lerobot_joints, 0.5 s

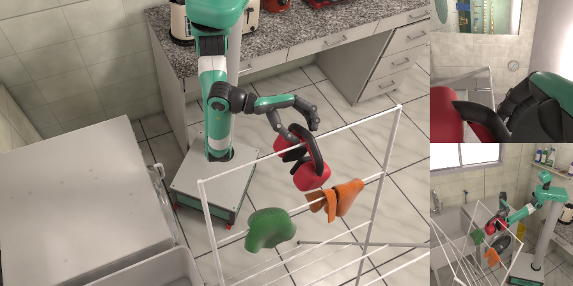R joints -26 50 127 72 -95 -60, 422 434 1475, 38 83 -41, -76 53 36, 42, tips 21 27 154, 34 89 155, 9 90 154. Camera 1067 404 2288, -52 -20 -83, -37 93 0
{"j1.pos": -26.3, "j2.pos": 50.2, "j3.pos": 127.1, "j4.pos": 72.4, "j5.pos": -95.4, "j6.pos": -59.9, "grip.pos": 36, "thumb_x.pos": 20.9, "thumb_y.pos": 26.5, "thumb_z.pos": 153.6, "index_x.pos": 34.0, "index_y.pos": 88.7, "index_z.pos": 154.8, "middle_x.pos": 9.1, "middle_y.pos": 89.7, "middle_z.pos": 154.3}

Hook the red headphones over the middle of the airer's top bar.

{"j1.pos": -24.1, "j2.pos": 51.3, "j3.pos": 128.7, "j4.pos": 76.3, "j5.pos": -96.2, "j6.pos": -57.6, "grip.pos": 42, "thumb_x.pos": 20.9, "thumb_y.pos": 22.7, "thumb_z.pos": 153.6, "index_x.pos": 34.0, "index_y.pos": 92.8, "index_z.pos": 154.8, "middle_x.pos": 9.2, "middle_y.pos": 93.5, "middle_z.pos": 154.3}
